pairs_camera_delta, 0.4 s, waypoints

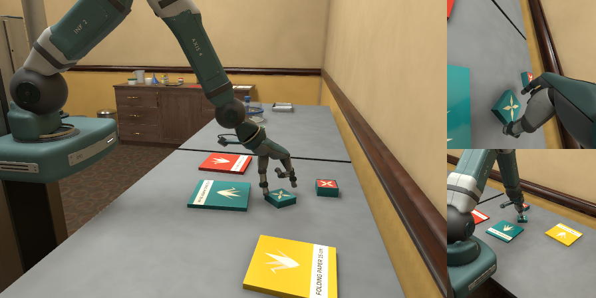R 148 98 830, 19 98 0, 88 -17 45, 52, tips 15 1 124, 15 92 126, 6 44 74. Camera 1175, 0 -95 -31

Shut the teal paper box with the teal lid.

position x=+0 y=+21 z=+6 rotation rx=+0.2 ry=+0.3 rz=+0.0 grip=-5 thumb thumb_x=+0 thumb_y=+3 thumb_z=+0 index index_x=+0 index_y=-3 index_z=+0 middle middle_x=+0 middle_y=+0 middle_z=+0
